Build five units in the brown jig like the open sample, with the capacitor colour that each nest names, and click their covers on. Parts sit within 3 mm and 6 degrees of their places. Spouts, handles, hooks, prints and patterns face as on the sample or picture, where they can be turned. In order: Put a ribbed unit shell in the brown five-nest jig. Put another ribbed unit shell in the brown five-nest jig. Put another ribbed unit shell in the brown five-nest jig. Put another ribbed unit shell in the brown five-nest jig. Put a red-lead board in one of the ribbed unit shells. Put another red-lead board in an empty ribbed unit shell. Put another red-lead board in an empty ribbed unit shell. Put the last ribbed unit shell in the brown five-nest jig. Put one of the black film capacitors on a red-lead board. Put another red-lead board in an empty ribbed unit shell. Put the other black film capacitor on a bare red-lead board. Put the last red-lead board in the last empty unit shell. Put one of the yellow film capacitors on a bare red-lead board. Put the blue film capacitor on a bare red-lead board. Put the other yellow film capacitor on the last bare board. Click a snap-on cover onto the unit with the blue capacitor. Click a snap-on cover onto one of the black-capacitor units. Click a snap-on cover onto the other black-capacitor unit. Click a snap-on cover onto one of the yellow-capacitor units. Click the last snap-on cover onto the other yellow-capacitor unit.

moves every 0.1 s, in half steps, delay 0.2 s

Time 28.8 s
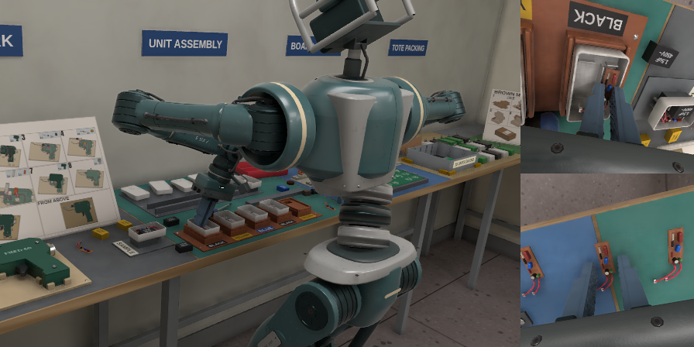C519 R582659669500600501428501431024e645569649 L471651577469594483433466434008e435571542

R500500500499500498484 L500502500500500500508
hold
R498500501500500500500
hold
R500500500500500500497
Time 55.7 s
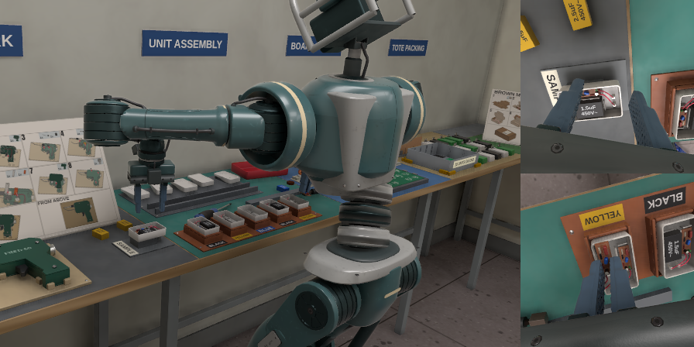C519 R543642639487599493428486432008e617566667 L438642572500600499589500545050e431568500

R446500461495498507500 L433506486500428500500
R446500461496500508500 L433512486500426500500
R446500461496500508500 L434518488501426502500
R447500463498500507500 L442522487501428502500
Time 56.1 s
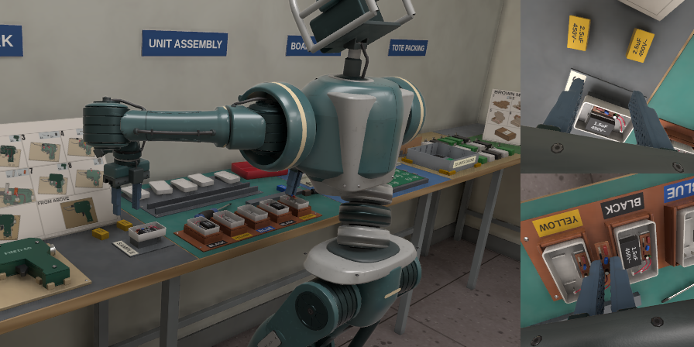C519 R530642629482598490430480432008e601567671 L422643569501600499548500588050e432569497

R447500463497500505500 L453522492500428500500
R449500461495500507500 L469518494500428500500
R448500460496500508500 L485508497498428501500
R446502461496500508500e439508494 L496502498498428501500e500496500
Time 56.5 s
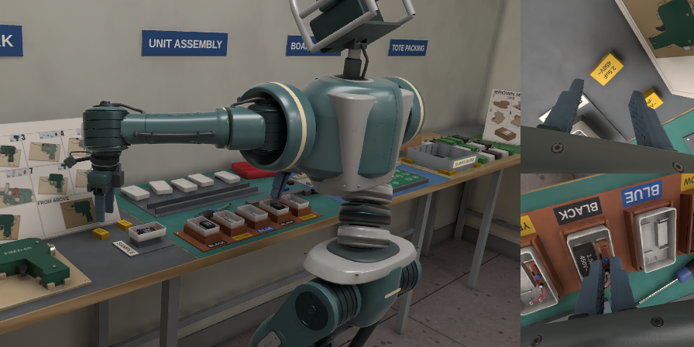C519 R519643621477597488431475432008e588569671 L410648566501600500497500600050e432571498

R446506461496498508500e440510492 L500500500500428500500
R451506464496498508500e450512491 L501500502500430500500
R460506468495500507500 L501500502500434500500
R471506480497500505500 L500500500500444500500
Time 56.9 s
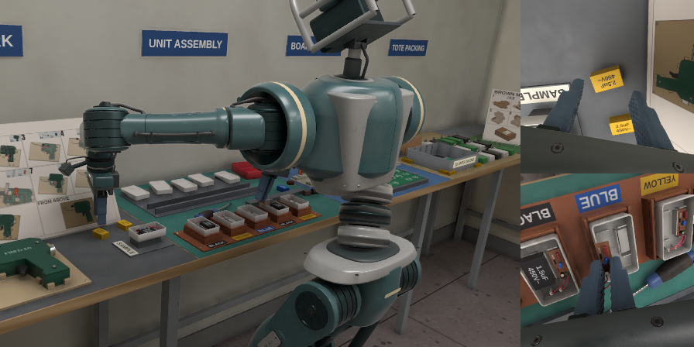C519 R507643613472595485433469433008e575572670 L409648566500600499447501585050e432571499

L502500499500458500500
L502500499500474500500
R500498500 L500500500500488500500
hold
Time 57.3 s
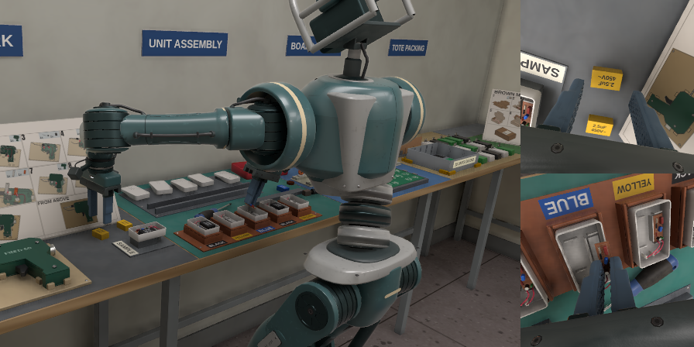C519 R502644609469594483434466433008e572574669 L409648566500600499420501560050e432571498

hold
hold
R501506502 L502514499
R500514503 L502530499
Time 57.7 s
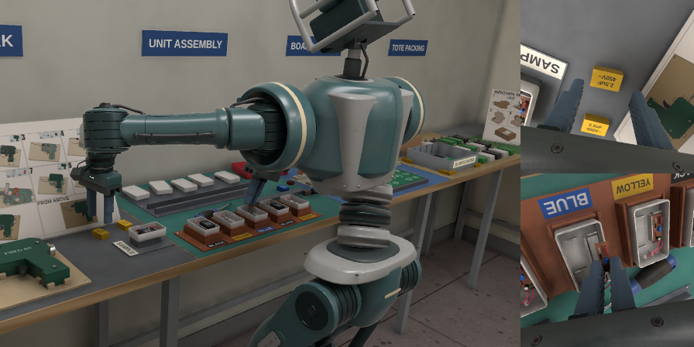C519 R502644609469594483434466433008e572573669 L409648566500600499418501557050e432571498

R500520503 L500536500
R500520500 L498534501
R502518499 L500528500
R500516500 L500518500
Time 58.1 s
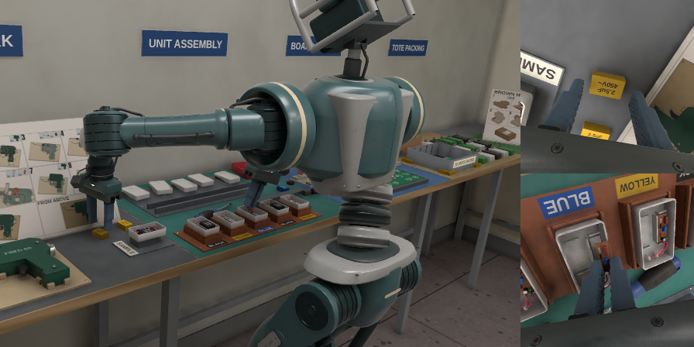C519 R502648609469594483434466433008e572576669 L409655566500600499418501558050e432574500

R500512500 L500508500
R500508500 L500502500
R500504500
hold
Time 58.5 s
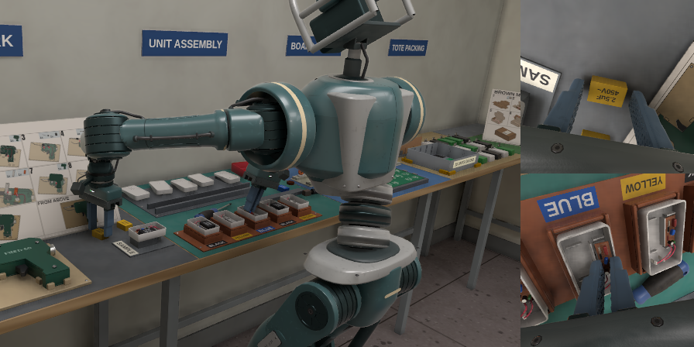C519 R502650609469594483434466433008e572577668 L410657566500600499418501558050e432575500

hold
R500500500500500500508 L500500500500500500483
hold
hold
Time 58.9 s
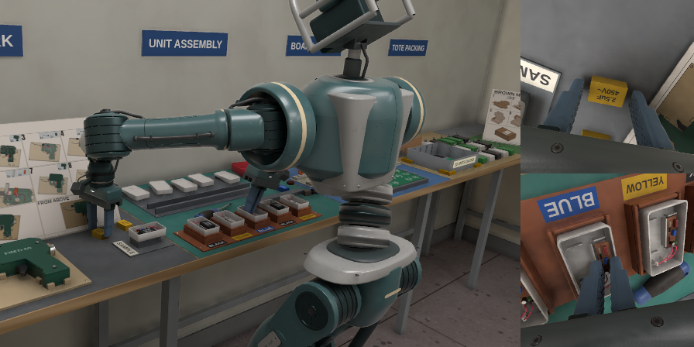C519 R502650609469594483434466433014e572577668 L410657566500600499418501558050e432575500

hold
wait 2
R500496500 L500498500500500500494
R500482500 L500482500
R501466504500502500500 L500462500500502500500
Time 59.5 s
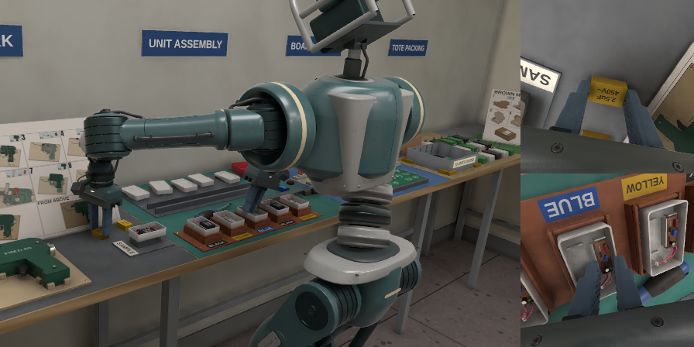C519 R502650609469594483434466433016e572577668 L410657566500600499418501558037e432575500

R509464524498512494500 L510446503500512500500e500472490
R518470545495524491534 L521440507500526500500e502472486
R521482559494532489500 L538450513500542500500
R524492563494534487500 L550466519500554500500
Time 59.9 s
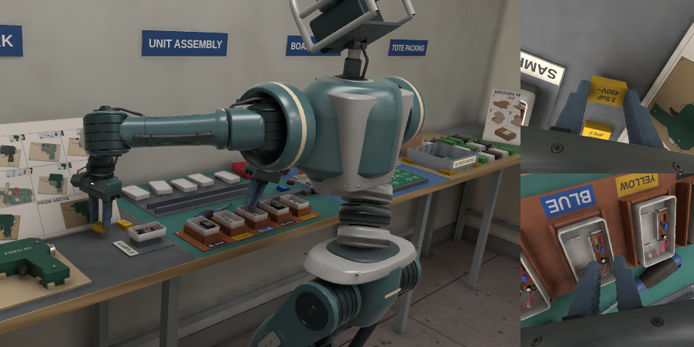C519 R504644613471594484429467437016e576573670 L411649566500600499422501562037e432570498

R524500565494534487500 L560482521500564500500
R524500565494534487500 L564492523499570498500
R524500565496536488500 L568498525499572498500
R522500564496536488500 L568500525500572500500
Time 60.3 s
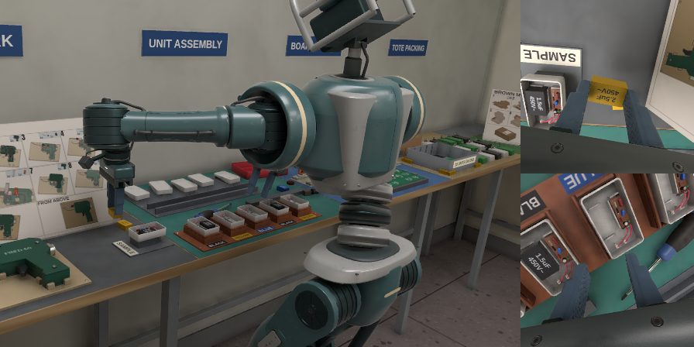C519 R508642624474596486415471455045e583571671 L420643569500600499448500585037e432569498

R524500565497536487500 L567500524500574500500e495496527
R524500565499536488500 L566500522500572500500e495494527
R524500565499536488500 L567500524502572499500e496498531
R524500565499536488500 L567502524502572499500e496498534
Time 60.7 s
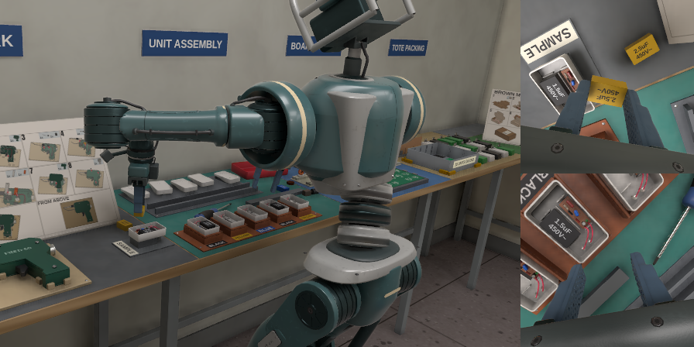C519 R513642638480597489405478480050e592570671 L434642574500600499499501600037e431569502

R522500564499536488500e522488498 L567502524500574500500e497502541
R524500565500536490500 L567500524500574500500e498502542
R524500565500536490500 L568498525500572500500
R525504564500536490500 L567500524500572500500
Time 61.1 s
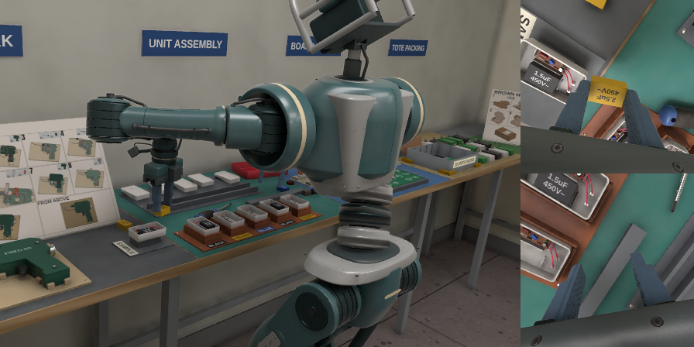C519 R519642653486599492401487510050e598568671 L450642580500600500556501583037e430569512

R524502565501536492500 L565500525500572500500
R522500564503536490500 L567502524499572498500
R524502565503538490500 L567500524499572498500
R522506564503538490500 L567500524500572500500e507496558
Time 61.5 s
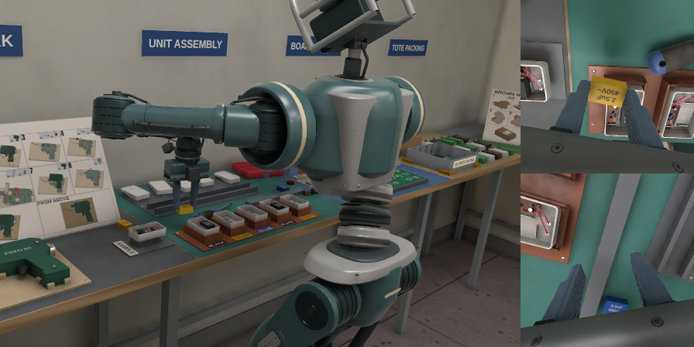C519 R524643667491599495407493536050e602568671 L464642585500600500590500543037e430569523

R524512563503536490500 L567500524502572499500e511494560
R523518561504536492500 L567502524500572500500
R519520554505534493500 L567502524500574500500
R514520540503528495500 L564504523500572500500
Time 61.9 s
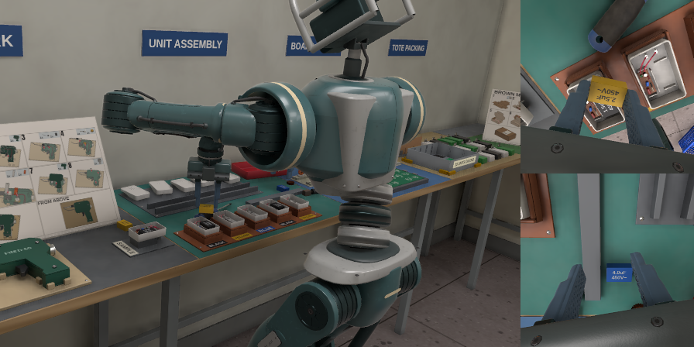C519 R528644679496600498418498557050e602568671 L476642590500600500600500498037e432569532

R507510522502518496500 L557504521502568499500
L544504517502560499500
L525502509500548500500
R500500500 L510500503500534500500
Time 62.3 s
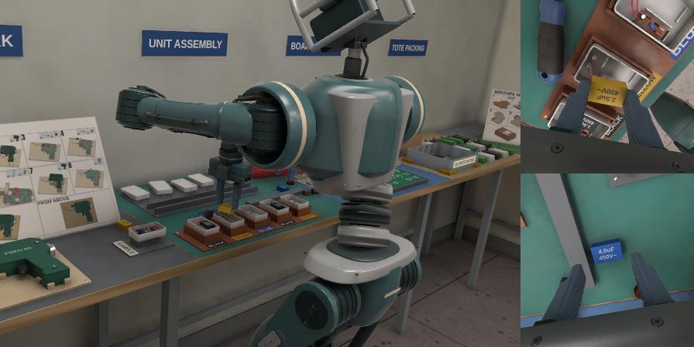C519 R532647688500600500431500572050e601569671 L490643594500600500586500448037e436570545

L500500500500518500500
hold
hold
hold
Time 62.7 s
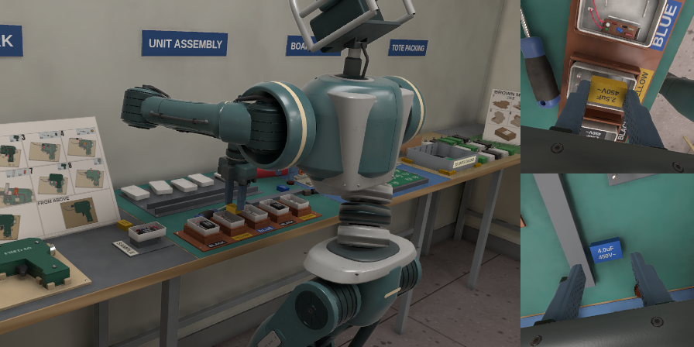C519 R532647688500600501431500573050e601569671 L493643595500600500569500427037e438570548

R500514500 L499506498
R500530500 L498516497
R500538500 L498522497
R498534501 L499524498e504508505
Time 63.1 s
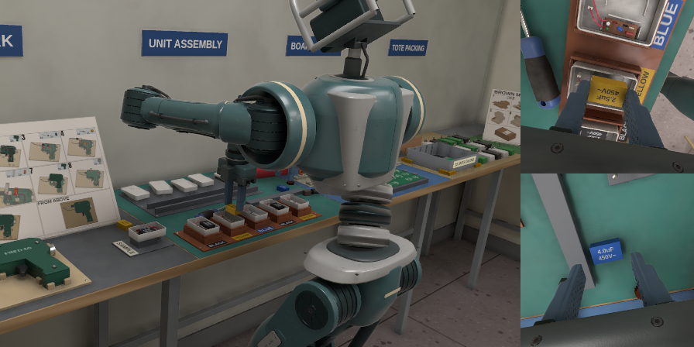C519 R532650688501600501431500573050e600570671 L493645595500600500569500428037e438570548

R500526500 L501522502
R500518500 L501518502
R501510502 L500514500
L500510500
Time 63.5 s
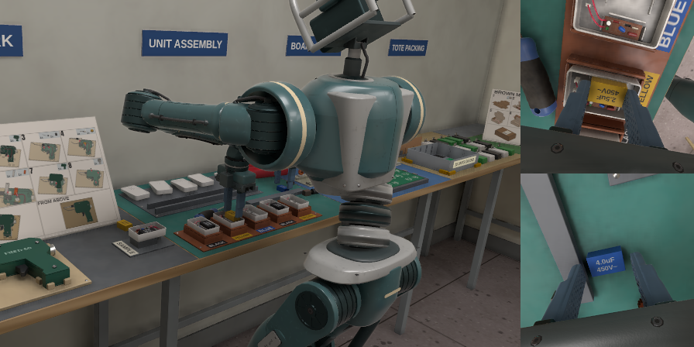C519 R532656688500600501431500573050e599572671 L493649595500600500569500428037e438572549

hold
hold
hold
R500500500500500500484 L500500500500500500510
L500500500500500500503
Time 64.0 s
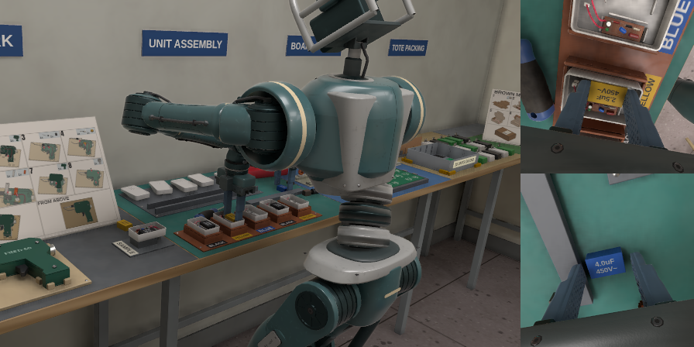C519 R532657688500600501431500573050e599573671 L493651595500600500569500428037e438573549

hold
hold
R500500500500500500494
hold
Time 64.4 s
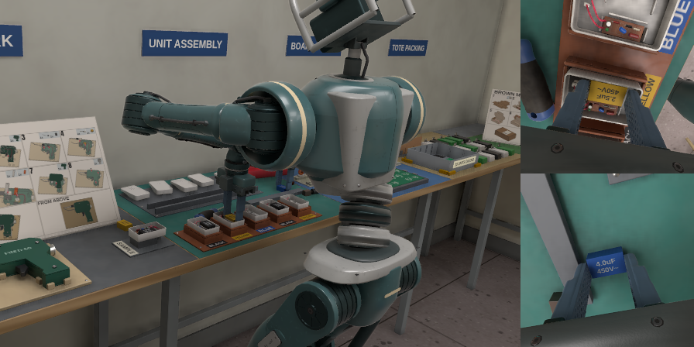C519 R532657688500600501431500573037e599573671 L493651595500600500569500428040e438573549

R500490500 L500490500
R500472500 L500472500
R498452491e508472501 L483460498
R493440478 L455462492500498500500
R485444456500498500500 L432472488502496499507
R478460431 L422486485
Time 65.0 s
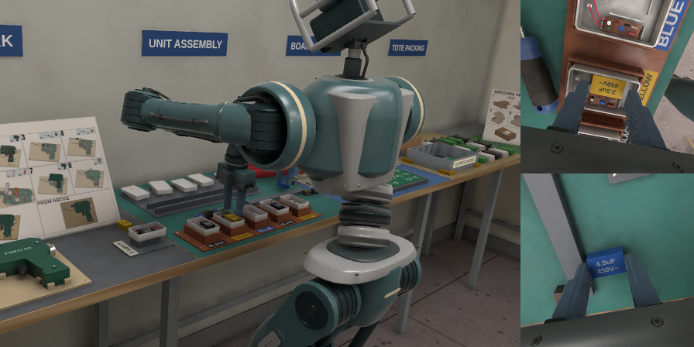C519 R532650687500600501431500573037e600568671 L490645595500600500569500428040e436569545

R475480413 L420496486502496499500
R471494405 L418500486502496499500
R471500405 L418502486502496499500e487492442
R471502405 L418502486502496499500e491492443
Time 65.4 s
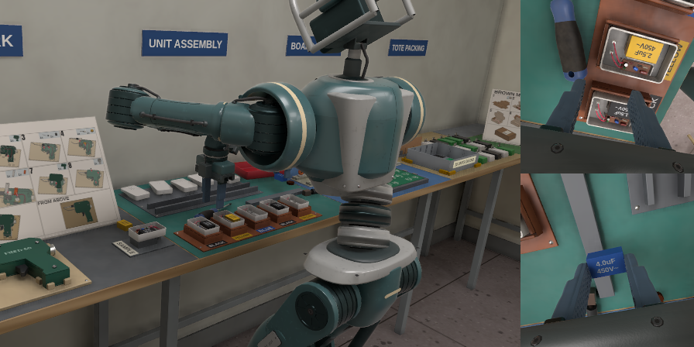C519 R528642674500600501431499572037e599566671 L476642592501600501571500430047e432568534

R471502405 L418500486502496499500e493496447
R472502407 L418498486502496499500e497498454
R472500407 L418498486e498496458
R472500407 L418500486502496499500
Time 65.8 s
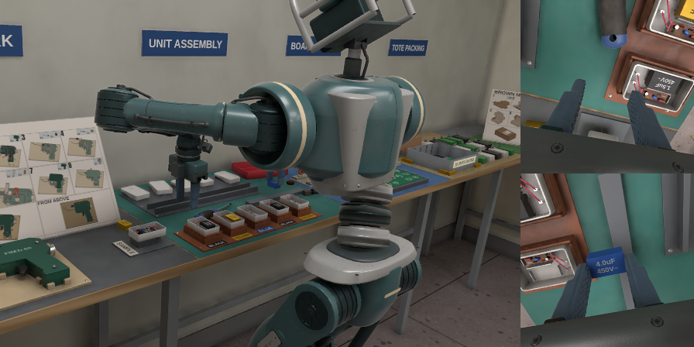C519 R521643654500600501431499572037e591567671 L459643589502600502573500432047e430567522

R471500405 L418502486502496499500
R470500407 L418504486502496499500
R472500410 L420510486502496499500
R474500416e427504479 L422518485
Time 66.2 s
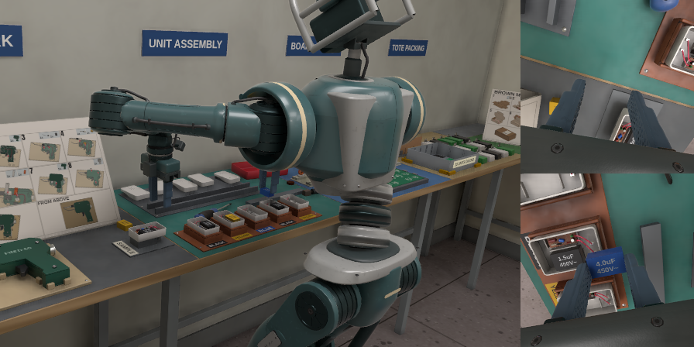C519 R514643632500600501431499572037e574568670 L439643586504600503575499434047e430567512

R479500428e438500480 L432522488500496500500
R484500444 L447524491502496499500
R489500463 L466518496
L486508498501498502500
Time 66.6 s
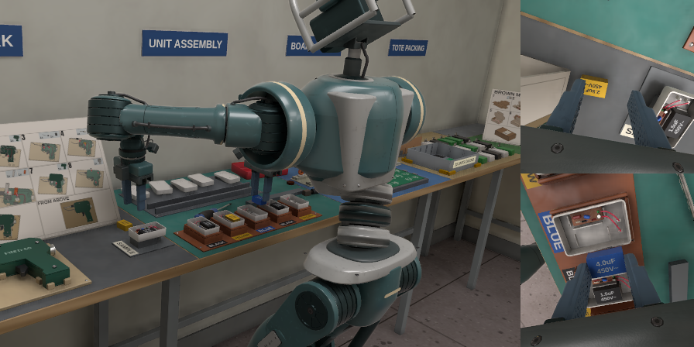C519 R509643615500600501431499572037e560569665 L424646583505600504577499436047e430569510

L497502500
hold
R500500500
R499504498 L500508500
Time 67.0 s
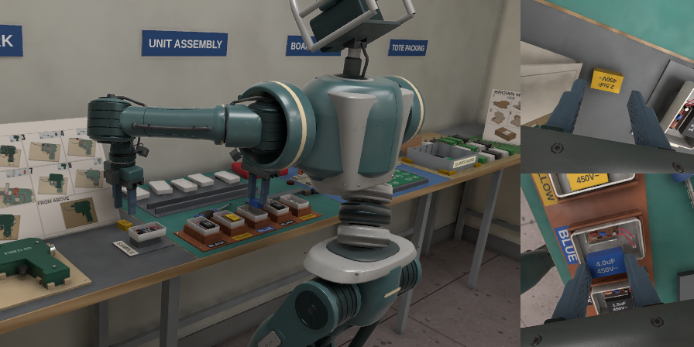C519 R508643612500600501431499572037e558570664 L421648583505600505577500437047e430569510

R499512498 L500522500
R500520500 L500534500
R501522502 L500536500
R501522502 L501530502
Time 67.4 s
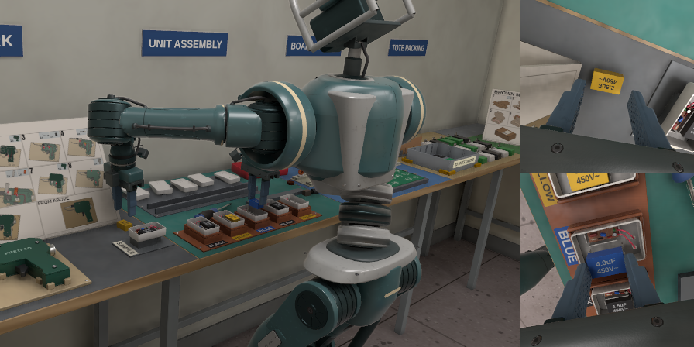C519 R508644612500600501431499572037e558571664 L421651583504600505577500437047e430571511

R501520502 L500522500
R501516502 L500514500
R501512502
R501508502
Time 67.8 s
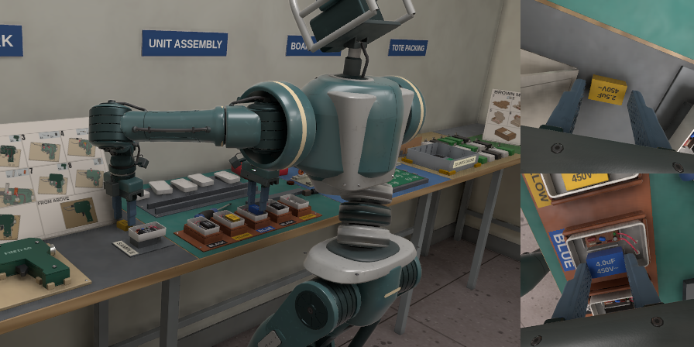C519 R508648612500600501431499572037e558573664 L421657583505600505577500437047e430573512

L500500500
hold
hold
R500500500500500500510 L500500500500500500486
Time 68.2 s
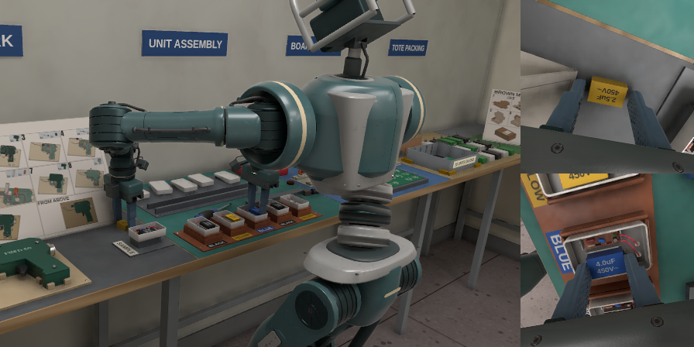C519 R508650612500600501431499572037e558574664 L421657583504600505577500437047e430573512

R500500500500500500504
hold
hold
hold
L500500500500500500494
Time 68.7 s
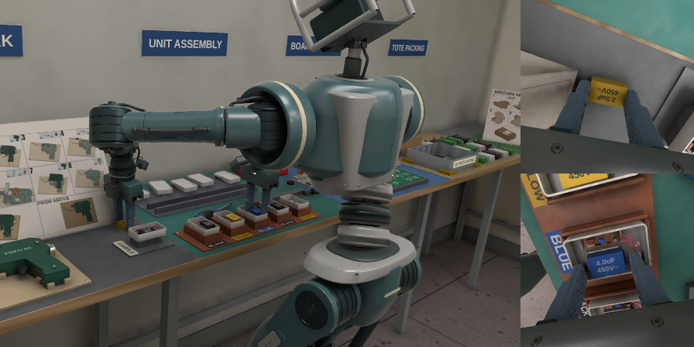C519 R508650612500600501431499572047e558574664 L421657583504600505577500437038e430573512

R500490500 L500490500
R500472500 L500472500
R487462513501494502500 L506452501
R468466533502482503500 L517438499500502500500
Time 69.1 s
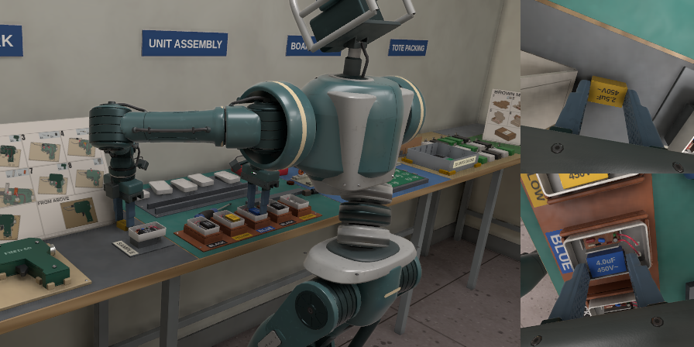C519 R508649612500600501431499572041e558573664 L421656583504600505577500437037e430572511

R450478552507468505523 L534440501499504498500
R437488565511456507500 L552456502499504498500
R431496570512448506500 L568474505500504500500e499484498
R429500571512446506500 L575488507500504500500e499488506
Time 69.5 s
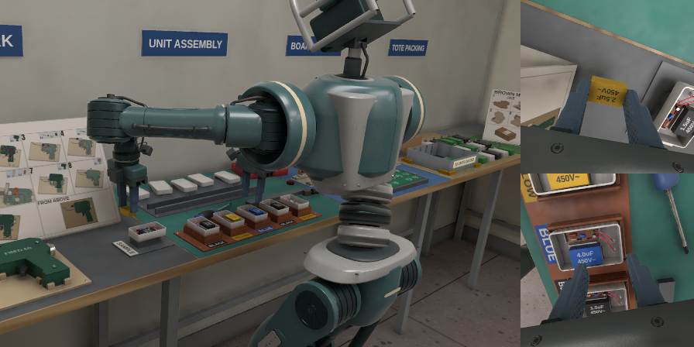C519 R501643620497600504420495560050e558568664 L426644583505600505576499435037e430568509

R431500570513448507500 L577496508e499494511
R429500569515448506500 L579498506499504498500e498498514
R428500570517446505500 L579498506500504500500e498500517
R428500570517446502500 L577498508500504500500e499500524
